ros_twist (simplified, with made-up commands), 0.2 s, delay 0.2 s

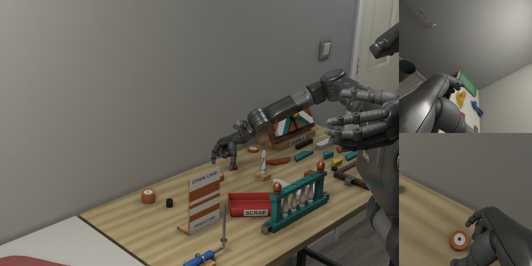R 440 -532 68, 23 25 -94, 72 -69 0, 48, tips 15 3 125, 15 88 125, 6 44 75, -10 40 66, -21 39 60. L 292 431 627, 90 -43 -9, -40 -90 18, 96, tips 15 12 123, 21 -106 124, 4 -106 125, -13 -107 122, -28 -104 102. Base. Camera 549 1321 942, -1 -93 -37, -100 1 0

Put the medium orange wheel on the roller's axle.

right_twist: {linear: {x: 0.012, y: -0.003, z: -0.091}, angular: {x: 0.00, y: 0.00, z: 0.00}}
right_gripper: {position: 0.037}
right_thumb: {thumb_x: 0.000, thumb_y: 0.012, thumb_z: 0.000}
right_index: {index_x: 0.000, index_y: -0.015, index_z: 0.000}
right_middle: {middle_x: 0.000, middle_y: 0.000, middle_z: 0.000}
right_ring: {ring_x: 0.000, ring_y: 0.000, ring_z: 0.000}
right_little: {little_x: 0.000, little_y: 0.000, little_z: 0.000}
left_twist: {linear: {x: 0.002, y: -0.001, z: 0.000}, angular: {x: 0.00, y: 0.00, z: 0.00}}
left_gripper: {position: 0.096}
left_thumb: {thumb_x: 0.000, thumb_y: 0.000, thumb_z: 0.000}
left_index: {index_x: 0.000, index_y: 0.000, index_z: 0.000}
left_middle: {middle_x: 0.000, middle_y: 0.000, middle_z: 0.000}
left_ring: {ring_x: 0.000, ring_y: 0.000, ring_z: 0.000}
left_little: {little_x: 0.000, little_y: 0.000, little_z: 0.000}
cmd_vel: {linear: {x: 0.000, y: 0.000}, angular: {z: 0.00}}
